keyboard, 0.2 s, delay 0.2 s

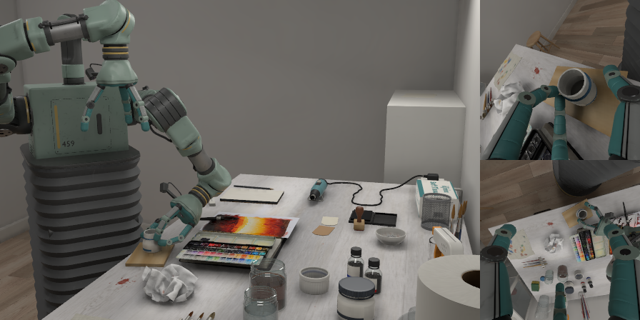R -289 179 1263, 0 100 0, 89 0 45, 142, tips 0 -82 147, 71 41 147, -71 41 147. L -222 502 1351, -61 52 -59, -63 13 77, 51, tips 0 80 146, 9 -5 147, -8 -5 146. Camera 552, 0 21 98, 100 1 0

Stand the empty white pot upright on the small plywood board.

L> d17 r31 w13
